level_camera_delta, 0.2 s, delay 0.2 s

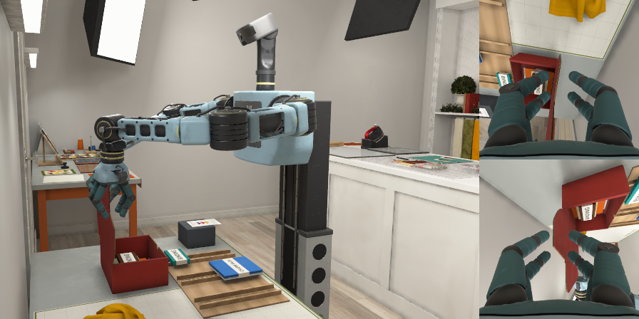R -461 338 1493, 5 67 -74, 100 0 7, 27, tips 19 -22 132, 19 22 131, -19 22 131, -19 -22 131. L -332 303 1158, -5 100 8, -84 0 -55, 27, tips 19 22 131, 19 -22 131, -19 -22 131, -19 22 131. Base. Camera 552, 0 14 99, 100 -1 0

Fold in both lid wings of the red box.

R500510489500500500501t500500500i500501500m500500500r500499500 L500515501500500500501t500500500i500500500m500500500r500500500 B500500500
